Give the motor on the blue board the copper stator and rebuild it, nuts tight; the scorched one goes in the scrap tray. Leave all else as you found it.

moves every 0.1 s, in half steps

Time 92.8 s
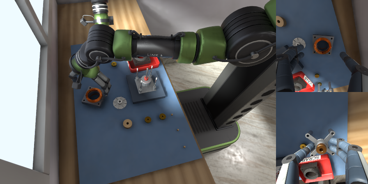C557 R469640404500600500484500599037t500473645i512527646m488527646e552572429 L464635339500600500403500525096t500557645i512444647m488444647e566564329

hold
hold
L504500500500500500500
hold
L502512500
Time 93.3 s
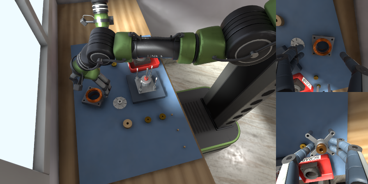C557 R469640404500600500484500599037t500473645i512527646m488527646e552572429 L464637339500600500403500524096t500557645i512444647m488444647e566564330

L500536502
L500554502500502500500
L502562502
L504554500
L504544500
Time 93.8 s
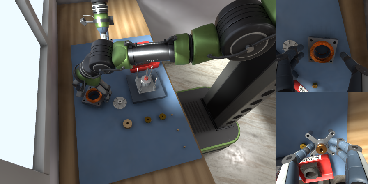C557 R469640404500600500484500599037t500473645i512527646m488527646e552572429 L463647339500600500403501525096t500557645i512444647m488444647e562560330

L504530500
hold
hold
hold
Lt500495500i500504500m500504500
hold
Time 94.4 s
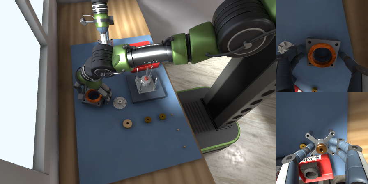C557 R469640404500600500484500599037t500473645i512527646m488527646e552572429 L463651339500600500403500525092t500555645i512446647m488446647e559558330

Lt500495500m500504500
Lt500495500i500504500m500504500
Lt500495500i500504500m500504500
Lt500495500i500504500m500504500
Lt500495500i500504500m500504500
Lt500495500i500504500m500504500
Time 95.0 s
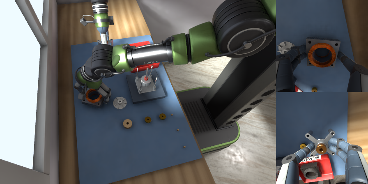C557 R469640404500600500484500599037t500473645i512527646m488527646e552572429 L463651339500600500403500525077t500546645i512452647m488452647e559558330

Lt500495500i500504500m500504500
Lt500501500i500504500m500505500
Lt500501500i500504500
Lt500493500i500504500m500504500
Lt500478497i500513499m500513499
Lt500466492i500522497m500522497
L502482500t500465491i500526496m500526496
L504456498500504500500t500465491i500528495m500528495
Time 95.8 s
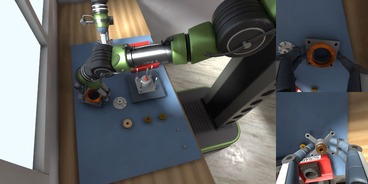C557 R469640404500600500484500599037t500473645i512527646m488527646e552572429 L463651339501600500403501525070t500542645i512455647m488455647e559558330

L504422500502514502500
L504394500502528502500
L512378502500540500500
L520374505500546500500
L536382509500548500500
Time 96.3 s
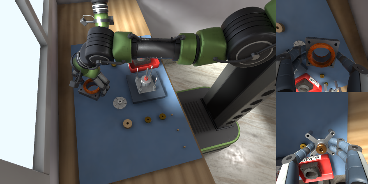C557 R469640404500600500484500599037t500473645i512527646m488527646e552572429 L465632340500600500410500543069t500542645i512455647m488456647e567565329

L554396515500548500500
L575414522500548500500
L591432528500548500500
L603454531500548500500
L611472533500548498500
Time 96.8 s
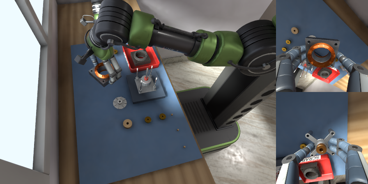C557 R469640404500600500484500599037t500473645i512527646m488527646e552572429 L479615344499600500429500571069t500542645i512455647m488456647e578572328

L613486533500548498500
L613492535500548498500
L613496535500548498500
L613498537500548498500
L605500533502544498500
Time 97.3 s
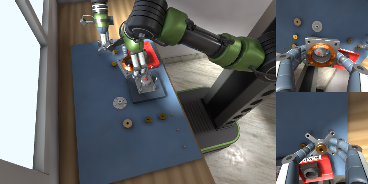C557 R469640404500600500484500599037t500473645i512527646m488527646e552572429 L502614351500600500457500590069t500542645i512455647m488456647e594579329

L591504528502538498500
L568504520502528498500
hold
L516498504500506500500
hold
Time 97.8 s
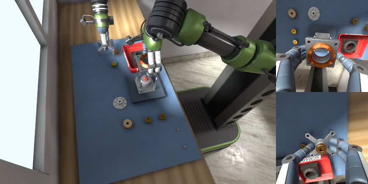C557 R469640404500600500484500599037t500473645i512527646m488527646e552572429 L515615355500600500475500597069t500542645i512455647m488456647e603581328

hold
hold
L504518500
L504540502
L504554502
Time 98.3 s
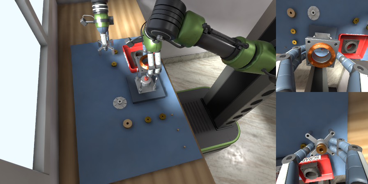C557 R469640404500600500484500599037t500473645i512527646m488527646e552572429 L515619355500600500475500597069t500542645i512455647m488456647e604581328

L502548502
L502534500
L504524500
L502516500
L504514500500502500500
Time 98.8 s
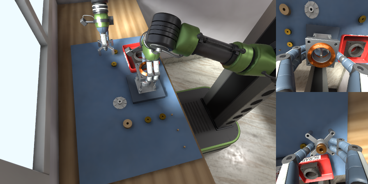C557 R469640404500600500484500599037t500473645i512527646m488527646e552572429 L515627356500600500475500597069t500542645i512455647m488456647e605582328

L502508500
hold
hold
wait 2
L502504498
L502514498
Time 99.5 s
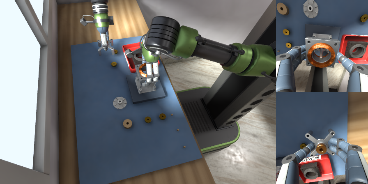C557 R469640404500600500484500599037t500473645i512527646m488527646e552572429 L515629356500600500476500597069t500542645i512455647m488456647e605582328

L504528498
L504534500
L504540500
L502540500
L502534500
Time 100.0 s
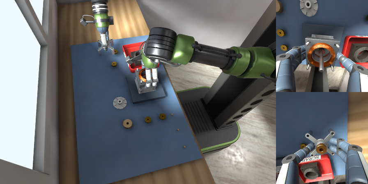C557 R469640404500600500484500599037t500473645i512527646m488527646e552572429 L515637356501600500476500597069t500542645i512455647m488456647e605582328

L502526500
L502518500
L504514500
L502508500
hold
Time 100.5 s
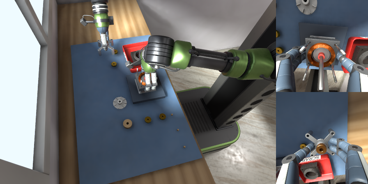C557 R469640404500600500484500599037t500473645i512527646m488527646e552572429 L515643356500600500476500597069t500542645i512455647m488456647e605582328

hold
hold
L502502498t500482498i500515499m500515499
Lt500499500i500500501m500500501
Lt500501500i500499500m500498500
L504500498t500502500i500497500m500497500
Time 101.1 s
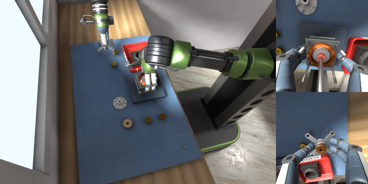C557 R469640404500600500484500599037t500473645i512527646m488527646e552572429 L515643356500600500476500597073t500544645i512454647m488454647e605582328

Lt500503500i500497500m500497500
Lt500509500i500492500m500493500
Lt500510500i500494500m500494500
Lt500507500i500497499m500496499
Rt500509498m500491498
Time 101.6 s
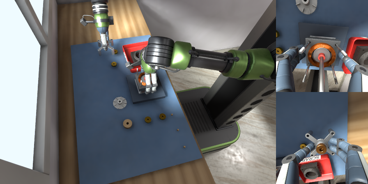C557 R469640403500600500484500599037t500473645i512527646m488527646e552572429 L515643356500600500476500597090t500554645i512447647m488447647e605582328

hold
L502484500
L502458500
L502426500
L502398500
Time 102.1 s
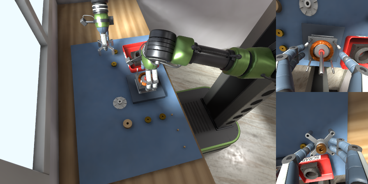C557 R469640404500600500484500599037t500473645i512527646m488526646e552572429 L515636356500600500476500597090t500555645i512448646m488447646e605582328

L494388494t500490500i500509500m500509500
L478394481500502500500t500495501i500503501m500503501
L455418463500506500500t500485500i500512500m500512500
L429452444500508500500t500495500i500505500m500505500
L410480430500510500500t500496500i500504500m500505500
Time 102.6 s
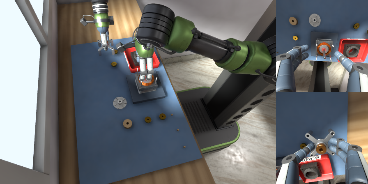C557 R469640404500600500484500599037t500473645i512527646m488526646e552572429 L507619350500600500479500598068t500542645i512457647m488457647e598580328

L402498423500512500500t500494500i500505500m500505500
L406518428500512500500t500483497i500513499m500513499
L422548438500512500500t500501500i500501500m500501500
L445580455500512500500
L471604473498512502500
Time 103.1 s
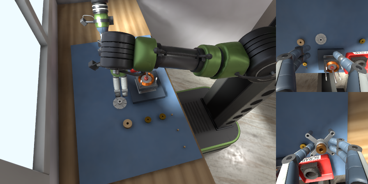C557 R469640403500600500484500599037t500473645i512527646m488526646e552572429 L490627337501600501487499599062t500540645i512461647m488460647e579572324

L490610488498510502500
L500600498498510502500t500501500
L502574500
L502540500
hold
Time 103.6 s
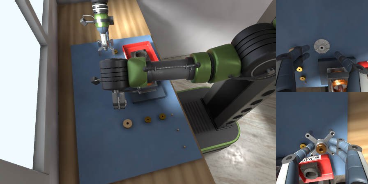C557 R469640404500600500484500599037t500473645i512527646m488526646e552572429 L489644336500600500493500600066t500542646i512460647m488459647e575570323

hold
hold
hold
hold
L498512498502502500500
L496526498502504500500
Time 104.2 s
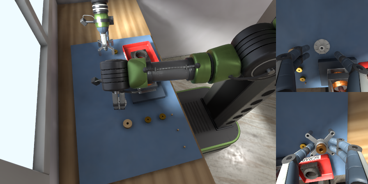C557 R469640404500600500484500599037t500473645i512527646m488526646e552572429 L489645336500600500493500600066t500542646i512460647m488459647e575570323

L496534496
L498534498
L500530498
L502526500
L502516500
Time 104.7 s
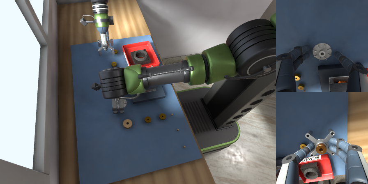C557 R469640404500600500484500599037t500473645i512527646m488526646e552572429 L488652335500600500494500600066t500542646i512460647m488459647e571567323

hold
hold
Lt500496500i500504500m500504500
Lt500495500i500505500m500505500
Lt500495500m500505500
Lt500495500i500505500m500505500
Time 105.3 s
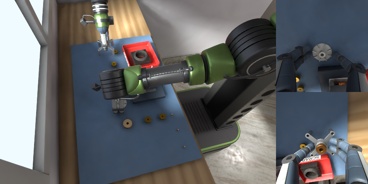C557 R469640403500600500484500599037t500473645i512527646m488526646e552572429 L488653335500600500494500600058t500538646i512463647m488463647e570567323

Lt500495500i500505500m500505500
Lt500495500i500505500m500505500
Lt500495500i500505500m500505500
Lt500495500i500505500m500505500
Lt500495500i500505500m500505500
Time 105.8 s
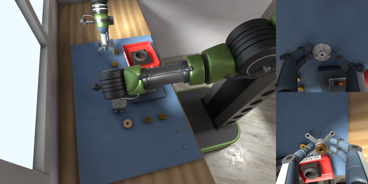C557 R469640403500600500484500599037t500473645i512527646m488526646e552572429 L488653335500600500494500600045t500531646i512467647m488470647e570567323

Lt500495500i500505500m500505500
Lt500494500i500506500m500505500
Lt500495500i500506500m500505500
Lt500497500i500506500m500501500
Lt500500499i500506500
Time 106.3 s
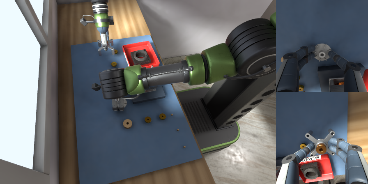C557 R469640404500600500484500599037t500473645i512527646m488526646e552572429 L488653335500600500494500600034t500526646i512475647m488474647e570567323

Li500506499
Lt500494499i500503499m500504499
Lt500490498i500506498m500507498
Lt500486496i500508497m500510497
L502496500
L502474500
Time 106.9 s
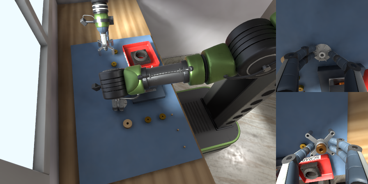C557 R469640404500600500484500599037t500473645i512527646m488526646e552572429 L488653335500600500494500600034t500525646i512476647m488474647e570567323

L502444500500498502500
L502410500500494502500
L504388500500492500500
L504376500500490500500
L506374502500490500500
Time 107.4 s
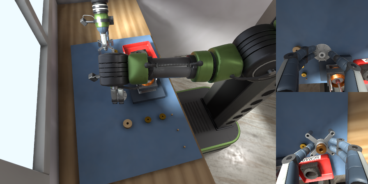C557 R469640404500600500484500599037t500473645i512527646m488526646e552572429 L488636335500600500490500600034t500525646i512476647m488473647e576571323

L520382513500488500500
L539396527500488498500
L567428548500490498500
L586458562500490498500
L600484573500490500500
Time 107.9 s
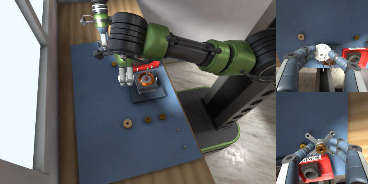C557 R469640403500600500484500599037t500473645i512527646m488526646e552572429 L496616342500600500483500598034t500525646i512476647m488473647e585575326

L600496573500488500500
L588506564500490500500
L569512552500492500500
L545512531
hold
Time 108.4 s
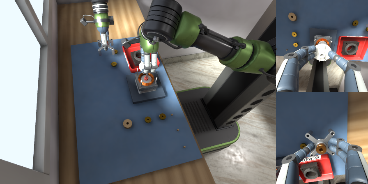C557 R469640404500600500484500599037t500473645i512527646m488526646e552572429 L513617355499600500476500597034t500525646i512476647m488473647e602581328

hold
L502500500502500498500
hold
hold
hold
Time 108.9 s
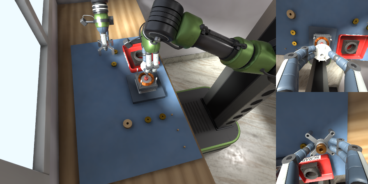C557 R469640404500600500484500599037t500473645i512527646m488526646e552572429 L514618355500600501476500597034t500525646i512476647m488473647e602581328

L502504500
L502510500
L502516500
L502518498
L502518498
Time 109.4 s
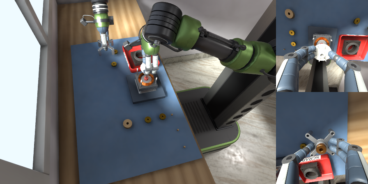C557 R469640404500600500484500599037t500473645i512527646m488526646e552572429 L514620355500600501476500597034t500525646i512476647m488473647e602581328

L502516498
L502510500
L502504500
hold
hold
L502510500
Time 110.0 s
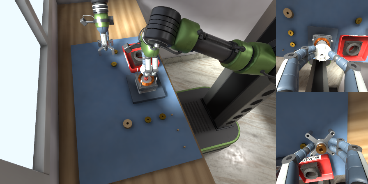C557 R469640404500600500484500599037t500473645i512527646m488526646e552572429 L514622355500600501476500597034t500525646i512476647m488473647e603581328

L502524500
L504538500
L504546500
L502546500
L502542498
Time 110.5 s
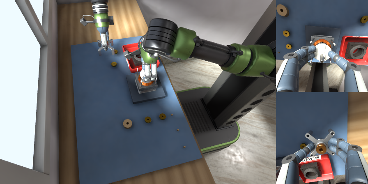C557 R469640404500600500484500599037t500473645i512527646m488526646e552572429 L514631355500600501476500597034t500525646i512476647m488473647e604581328

L502534498500500502500
L504526498
hold
L502506500
hold
hold
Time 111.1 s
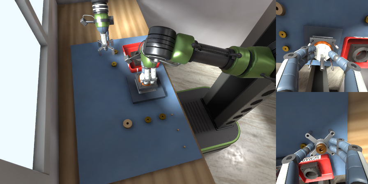C557 R469640404500600500484500599037t500473645i512527646m488526646e552572429 L514635355500600500476499597034t500525645i512476647m488473647e604582328

hold
Lt500494498i500503499m500505499
Lt500506500i500493500m500495500
Lt500515500i500486500m500488500
Lt500517501i500485500m500486500
Lt500513500
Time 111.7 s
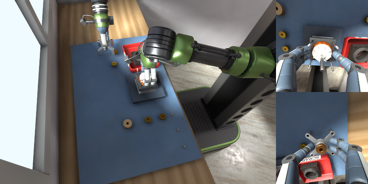C557 R469640404500600500484500599037t500473645i512527646m488526646e552572429 L514635355500600500476500597059t500539646i512463647m488462647e604582328

Lt500505500m500495500
Lt500501500m500499500
R502492500 L502494500
R504468498 L502472500
R506438496500498500500 L502446498t500496500i500504500m500504500
R512406486500496500500 L502416492500496500500t500488500i500512500m500512500
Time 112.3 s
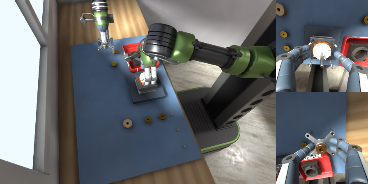C557 R469636403500600500484500599037t500473645i512527646m488526646e552572429 L514632355500600501476499597063t500541646i512461647m488460647e604582328

R525386475500496500500 L505404480500492500500t500488500i500512500m500512500
R545388455500496500500 L505422446500484500500t500488500i500512500m500512500
R564402438500496500500 L508454412498474500500t500497499i500503499m500503499
R580428420 L511482386498468498500t500493498i500506499m500506499
R588452410500496498500 L511496376500464500500t500498500i500501500m500501500
